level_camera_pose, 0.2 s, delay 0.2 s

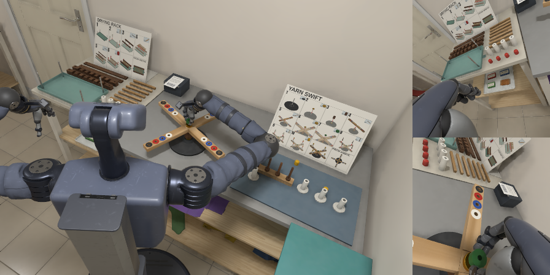R -23 867 1011, -3 100 -1, -40 0 91, 21, tips 15 28 124, 23 64 126, 6 64 125, -10 43 56, -22 42 51. L -581 766 831, 0 100 0, -1 0 -100, 96, tips 15 12 123, 21 -106 124, 4 -106 125, -13 -107 122, -28 -104 102. Base. Camera 1009, 5 69 72, 100 -7 0
R494717503497600499460500591021t500500500i500500500m500500500r500500500l500500500 L355692458500600500499500400096t500500500i500500500m500500500r500500500l500500500 B500500500

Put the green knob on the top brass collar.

R494717503497600499461500592006t503521494i498488496m500491497
